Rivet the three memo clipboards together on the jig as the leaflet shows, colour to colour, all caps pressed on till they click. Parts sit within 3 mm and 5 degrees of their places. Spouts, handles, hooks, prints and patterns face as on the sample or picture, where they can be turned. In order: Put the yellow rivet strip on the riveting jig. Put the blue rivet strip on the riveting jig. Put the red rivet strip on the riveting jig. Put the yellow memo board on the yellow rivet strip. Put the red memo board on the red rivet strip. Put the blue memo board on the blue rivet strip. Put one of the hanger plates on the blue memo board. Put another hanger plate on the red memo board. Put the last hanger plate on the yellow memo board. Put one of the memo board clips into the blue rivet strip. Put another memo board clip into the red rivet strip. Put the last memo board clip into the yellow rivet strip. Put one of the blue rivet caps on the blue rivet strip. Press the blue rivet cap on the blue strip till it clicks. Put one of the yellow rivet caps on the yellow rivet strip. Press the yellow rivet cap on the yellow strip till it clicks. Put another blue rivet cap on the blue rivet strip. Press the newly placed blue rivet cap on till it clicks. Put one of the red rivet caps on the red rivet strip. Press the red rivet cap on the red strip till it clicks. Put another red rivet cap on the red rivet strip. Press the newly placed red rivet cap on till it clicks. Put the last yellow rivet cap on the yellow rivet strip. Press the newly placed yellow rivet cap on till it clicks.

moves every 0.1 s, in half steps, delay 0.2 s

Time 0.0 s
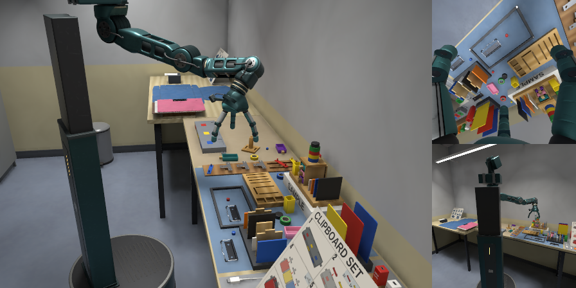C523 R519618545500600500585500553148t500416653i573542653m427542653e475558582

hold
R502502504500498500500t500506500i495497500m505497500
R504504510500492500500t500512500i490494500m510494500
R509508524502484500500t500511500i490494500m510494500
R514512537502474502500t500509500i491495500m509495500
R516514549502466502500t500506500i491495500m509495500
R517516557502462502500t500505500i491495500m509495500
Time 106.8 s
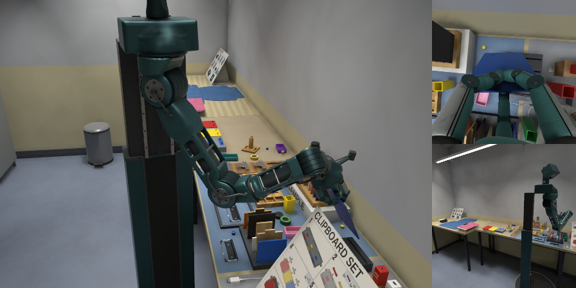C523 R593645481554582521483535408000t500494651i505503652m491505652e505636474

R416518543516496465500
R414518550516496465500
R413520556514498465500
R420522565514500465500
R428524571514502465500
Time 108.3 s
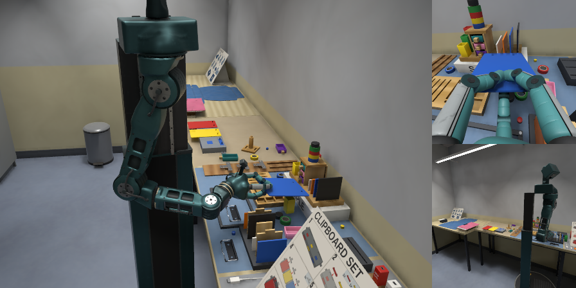C523 R549657520592517534519556420000t500494651i505503652m491505652e436641493

hold
B497500500
B491500501
B483500502
B476500504
B469500505
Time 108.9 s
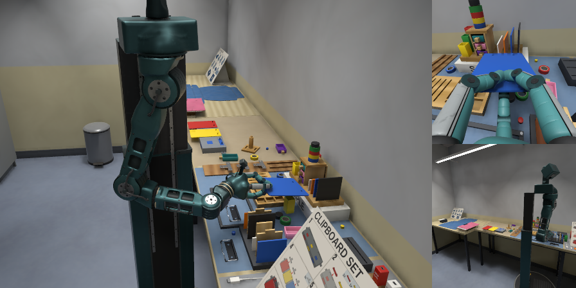C523 R549657521592518535519557420000t500494651i505503652m491505652e435641497

B463500505
B457500505
B452500507
B446500508
B441499509
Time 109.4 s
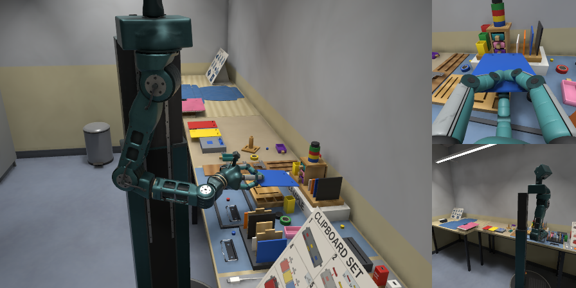C523 R541657543591518536521556420000t500494651i505503652m491505652e428641515

B437499509
B434499508
B430500507
B427499509
B426499511
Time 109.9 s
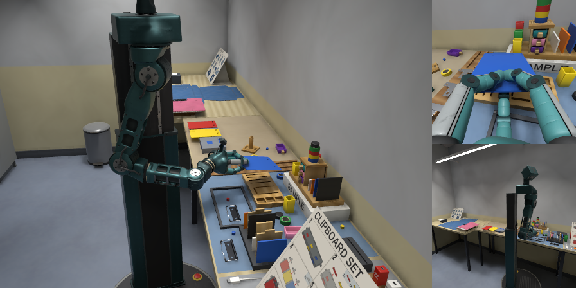C523 R530657573590518539523556421000t500494651i505503652m491505652e416641545

B425499511
B424499509
B423499510
B424499510
B426499509
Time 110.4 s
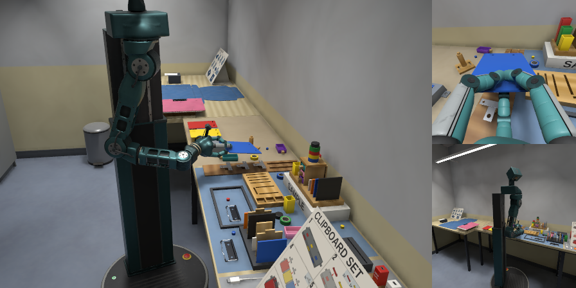C523 R513657613589518542526556422000t500494651i505503652m491505652e401641580

B428499509
B431500508
B434500508
B438500509
B442499510
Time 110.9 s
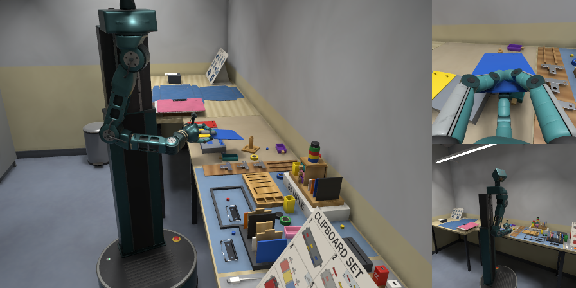C523 R496657649588518545529556422000t500494651i505503652m491505652e385641612

B447499508
B453500506
B459500504
B465500505
B471500505
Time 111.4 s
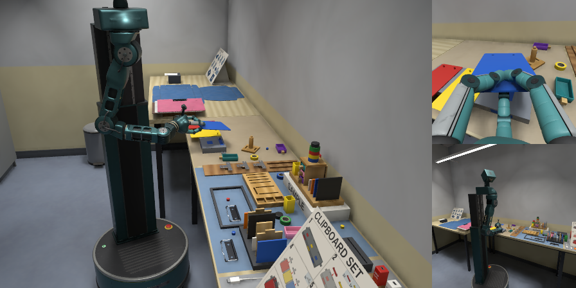C523 R483657677586518547531556423000t500494651i505503652m491505652e374641636

B478500503
B485500502
B492500501
R502500496502500500500
hold
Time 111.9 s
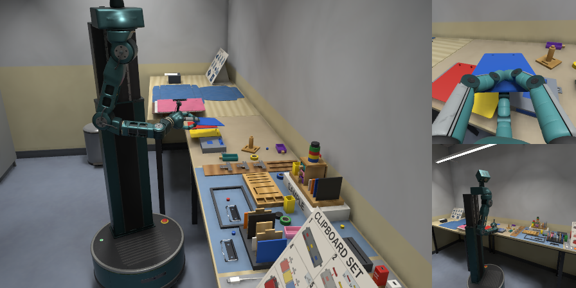C523 R476657689586518549532556424000t500494651i505503652m491505652e369641645

hold
hold
hold
R488506497498504498500
R475514490498506498500
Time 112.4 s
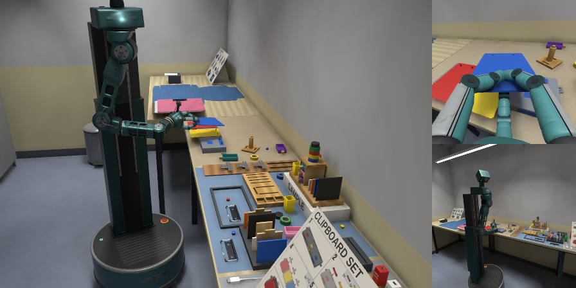C523 R477657688586517549532557424000t500494651i505503652m491505652e369641645

R456526484496512498500
R444532481496516496500
R448530485494514497500
R465520487496510498500
R483510494
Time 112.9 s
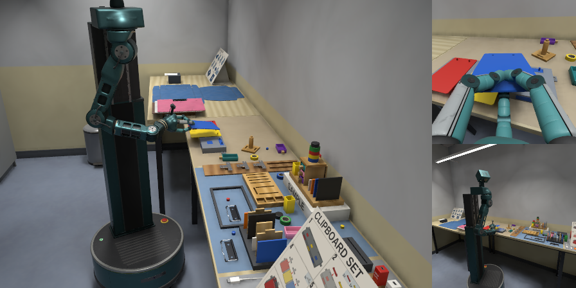C523 R466663685590517539525553419000t500494651i505503652m491505652e359636641

hold
hold
hold
hold
hold
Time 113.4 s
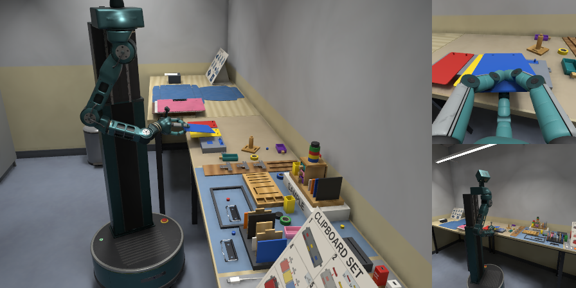C523 R464664684591517537523552418000t500494651i505503652m491505652e357634639

B500500495
B500500481
R500500498 B500500462
R500500498 B500500449
B500500450
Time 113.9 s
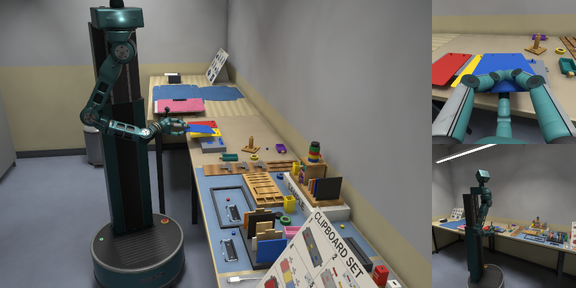C523 R465664680593517533519552417000t500494651i505503652m491505652e356635642

R500500500500500498500 B500500462
B500500481
hold
R501500502
hold
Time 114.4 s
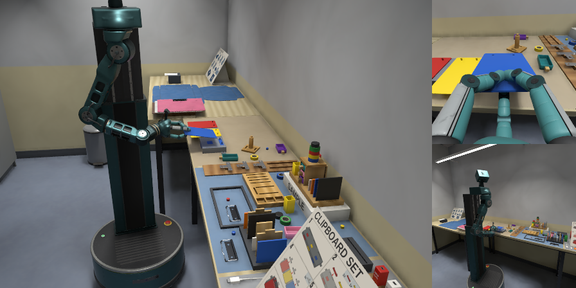C523 R466664671596517522510552415000t500494651i505503652m491505652e354635646

hold
hold
R481510492496504501500
R465520484492510502500
R470516487
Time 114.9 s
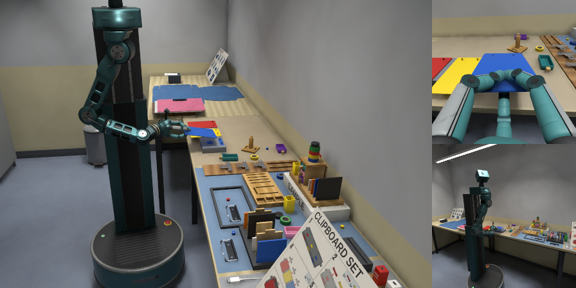C523 R464666671596518520509551414000t500494651i505503652m491505652e353634645

R488506495
hold
hold
hold
hold
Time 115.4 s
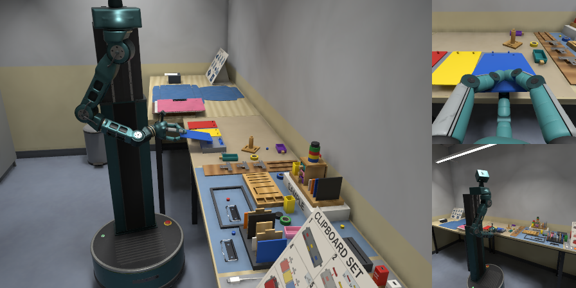C523 R462667670597518517506549413000t500494651i505503652m491505652e350632645

R505502503499500498500
R514504505
R527508509499502498500
R538512513
R542516518499502498500
